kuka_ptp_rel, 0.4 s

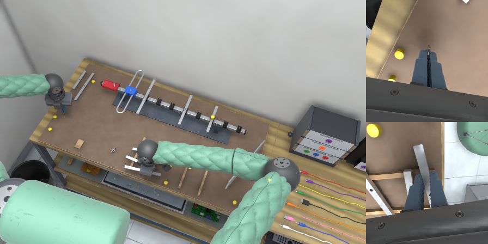R joints 79 14 -113 112 -111 71 -4, 518 131 54, 0 0 -100, -95 -31 0, 11. L joints 84 85 -115 106 79 -59 55, 566 640 57, 0 0 -100, 51 -86 0, 3. Torso joints 845. Camera 48 -202 1455, 47 21 -86, 50 -86 7

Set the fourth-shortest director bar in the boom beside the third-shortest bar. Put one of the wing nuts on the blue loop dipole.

R: PTP_REL {A1 4.51, A2 1.69, A3 1.31, A4 -3.74, A5 6.55, A6 -0.84, A7 -21.98}
R: GRIP(0.0)
L: PTP_REL {A1 4.26, A2 -4.78, A3 1.41, A4 0.67, A5 1.84, A6 -5.38, A7 -8.66}
L: GRIP(0.2)
SET_torso({t1 1.5})
